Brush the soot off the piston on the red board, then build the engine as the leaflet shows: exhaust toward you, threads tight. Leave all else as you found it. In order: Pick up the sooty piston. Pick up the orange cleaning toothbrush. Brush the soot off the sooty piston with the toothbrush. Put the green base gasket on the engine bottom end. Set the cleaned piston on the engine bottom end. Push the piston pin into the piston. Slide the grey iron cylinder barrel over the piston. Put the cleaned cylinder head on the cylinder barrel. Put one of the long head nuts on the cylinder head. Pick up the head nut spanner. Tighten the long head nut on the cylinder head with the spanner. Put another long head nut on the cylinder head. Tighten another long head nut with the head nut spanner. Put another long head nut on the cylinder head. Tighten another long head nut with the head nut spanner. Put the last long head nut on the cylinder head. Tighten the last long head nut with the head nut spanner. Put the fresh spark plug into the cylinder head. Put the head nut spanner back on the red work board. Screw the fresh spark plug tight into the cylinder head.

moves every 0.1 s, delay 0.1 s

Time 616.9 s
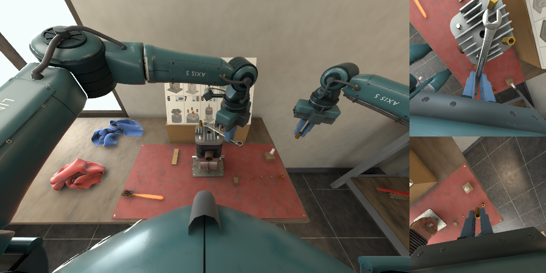C546 R589594343500600500594499466012e623542276 L520588331501600500568499573012e449520310 E500546

L496500502
R500500500500500500500 L495500503
L495499503
L495499503
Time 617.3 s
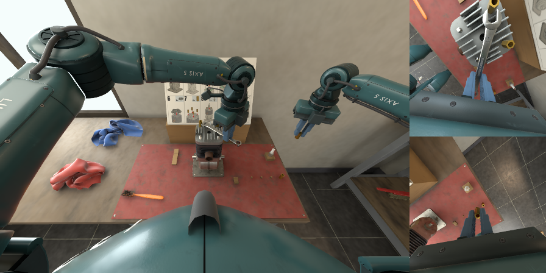C546 R589594343500600500594499466012e623542276 L518588332501600500568499573012e448520310 E500546

L495499502
L494500503
L494500503
L494500502
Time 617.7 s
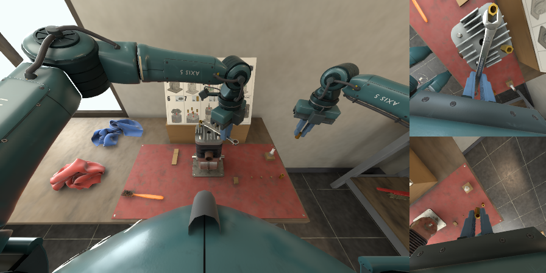C546 R589594343500600500594499466012e623542276 L516588333501600500569499573012e446520310 E500546

L495500502
L495500502
L495499502
hold
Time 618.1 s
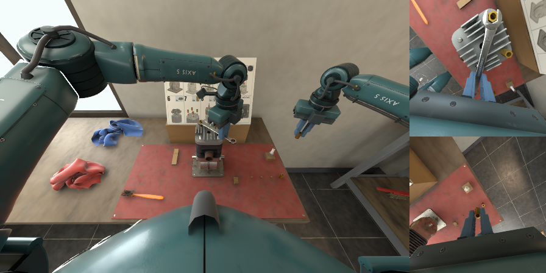C546 R589594343500600500594499466012e623542276 L515588334501600500569499572012e444520310 E500546

L496500502
L496500502500498501500
hold
L496500502500499501500
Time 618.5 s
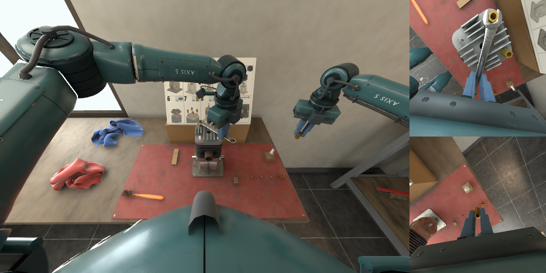C546 R589594343500600500594500466012e623542276 L514587334502600499569499572012e443520310 E500546

L494501498500504501500
L492501493500509501500
L488500490500513501500
L485500488500517501500
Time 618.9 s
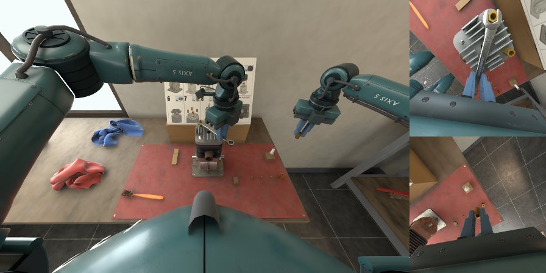C546 R589594343500600500594500466012e623542276 L513588332501600500575499566012e442520310 E500546

L483500488500519501500
L482500489500519501500
L481500490500519501500
L480500491500518501500
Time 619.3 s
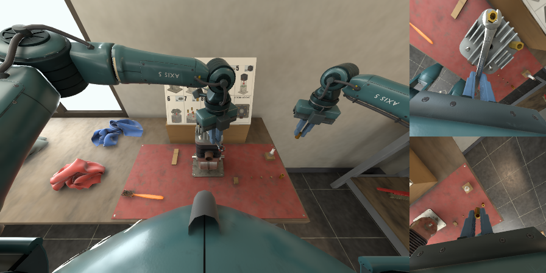C546 R589594343500600499594500466012e623542276 L507588328501600500590499543012e435520310 E500546

L479500492499519501500
L479500493499519501500
L478500495500519501500
L478500496500519502500
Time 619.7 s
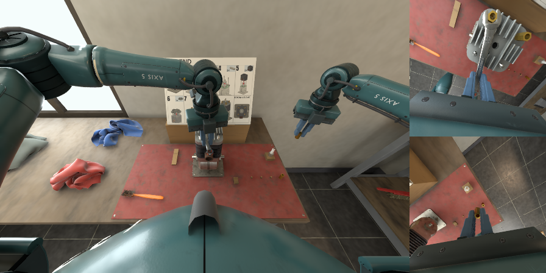C546 R589594343500600500594500466012e623542276 L499588325502600499599498517012e427520309 E500546

L478500498500519502500
L477500499500519502500
L477500501500519502500
L477500502500519502500
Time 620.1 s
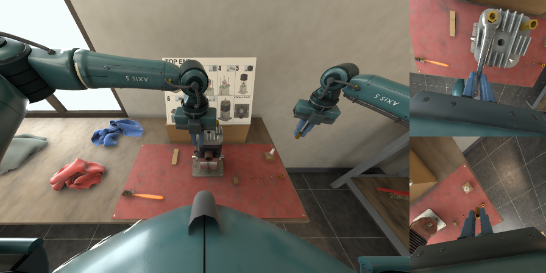C546 R589594343500600500594500466012e622542276 L492588325502600499599498490012e420521307 E500546

L477500504500519502500
L476500505500520502500
L476500507500520502500
L477500509501520502500
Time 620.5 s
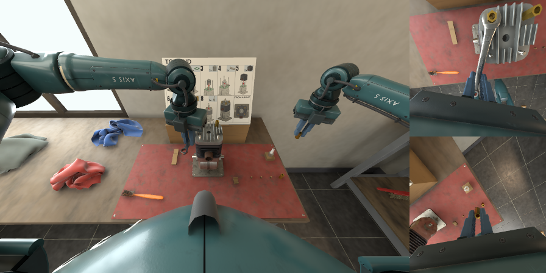C546 R589594343500600500594500466012e622542276 L485588326501600498593498463012e414523305 E500546

L478500511501520502500e489499495
L478500512501520502500e489499495
L479500514501520502500e489500495
L480500515501520502500
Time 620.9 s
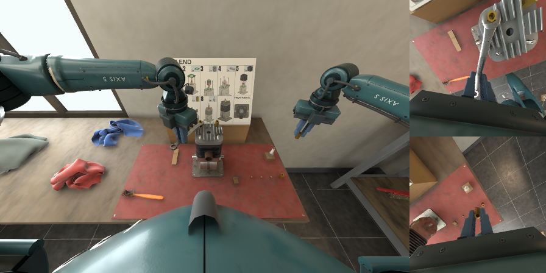C546 R589594343500600500594500466012e622542276 L478588330501600498580498440012e409524304 E500546

L481500517501520502500
L482500518502520502500
L483500520502521501500
L484500522502521501500
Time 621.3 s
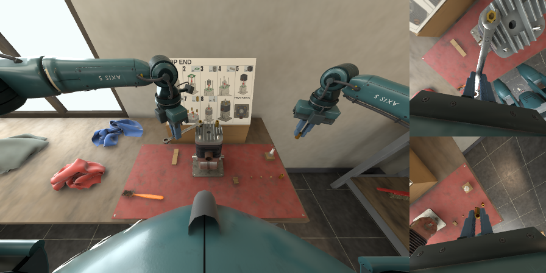C546 R589594343500600500594500466012e622542276 L473588335500600498561498421012e406525303 E500546

L486500523502521501500
L487500524503520502500
L489500523503519502500
L491500521503516501500
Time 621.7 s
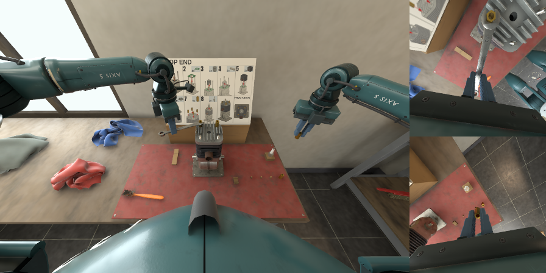C546 R589594343500600500594500466012e623542276 L469588341500600497538497407012e406527303 E500546

L494500516503510501500
L496499512503505501500
hold
hold
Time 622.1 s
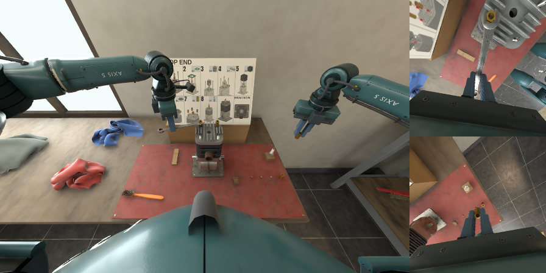C546 R589594343500600500594500466012e623542276 L468588344500600497528497404012e407527304 E500546

L496500511503505501500
L496500513503506501500
L496500514503507501500
L496500515503507501500
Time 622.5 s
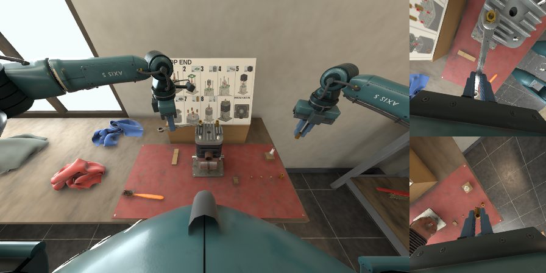C546 R589594343500600500594500466012e623542277 L468588345500600497525497403012e407528304 E500546

L496500515503507501500
L497500515503507501500
L497500515503507501500
L497500515503507500500
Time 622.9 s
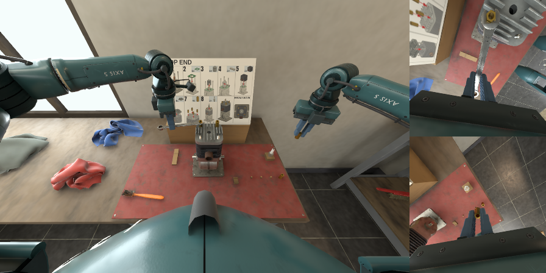C546 R589594343500600500594500466012e623542277 L467588347499600497518497402012e408528304 E500546

L497500515503507500500
L498499515503507501500
L498499515503507501500
L498500515503507500500
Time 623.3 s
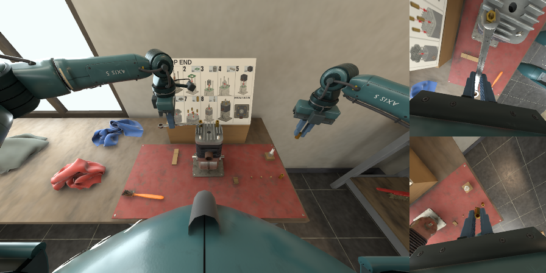C546 R589594343500600500594500466012e623542277 L467588349499600497511497401012e409528305 E500546

L499500515503507500500
L499499515503507500500
L499499515504508500500
L499499516504508500500
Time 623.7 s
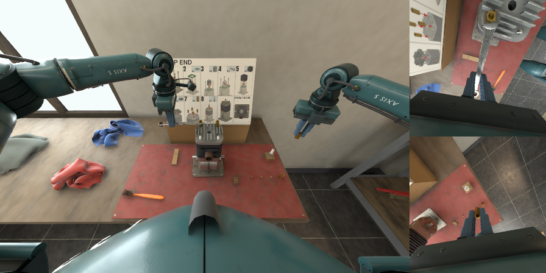C546 R589594343500600500594500466012e623542277 L467588350499600497505497400012e410529305 E500546

L500499515504508500500
L500499515503507500500
L500499515503507500500
L500499516504508500500
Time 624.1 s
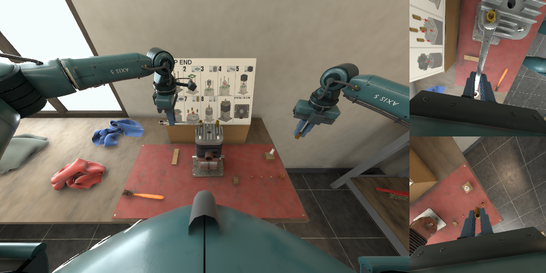C546 R589594343500600500594500466012e623542277 L467588352499600497498497400012e411529306 E500546

L501499516504508500500
L501499516504507500500
L501499515504507500500
L502499516504508500500
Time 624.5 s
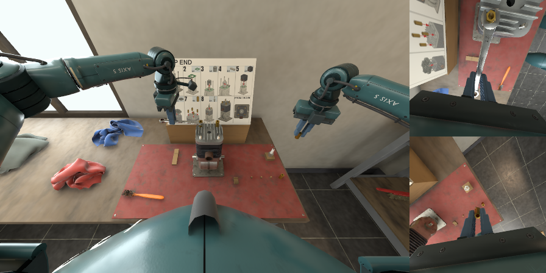C546 R589594343500600500594500466012e623542277 L467588354498600497491497400012e412529307 E500546

L502499516503508500500
L502499516503508499500
L503499516504507499500
L503499516504507499500
